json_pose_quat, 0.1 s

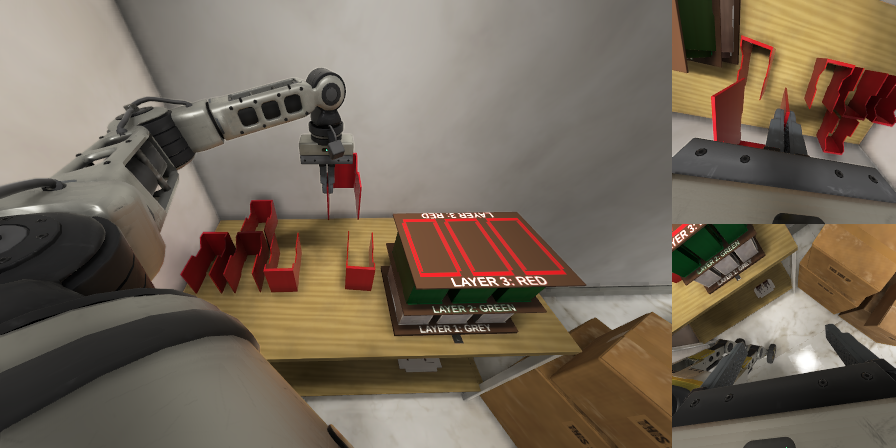R 267 -361 405, 36 14 -92, 36 -93 0, 110. L 456 351 327, 0 0 -100, -62 78 0, 3. Base. Head 38 43. Camera 105 51 635, 58 45 -68, 62 -79 0
{"right": {"position": [0.267, -0.361, 0.405], "rotation": [0.036, -0.964, -0.178, -0.196], "gripper": 0.110}, "left": {"position": [0.456, 0.351, 0.327], "rotation": [0.002, 0.331, -0.944, 0.000], "gripper": 0.003}, "base": [0.000, 0.000, 0.000], "head": [0.664, 0.751]}

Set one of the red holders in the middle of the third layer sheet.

{"right": {"position": [0.267, -0.362, 0.405]}, "left": {"position": [0.465, 0.302, 0.346], "rotation": [0.001, 0.331, -0.943, 0.002], "gripper": 0.000}}
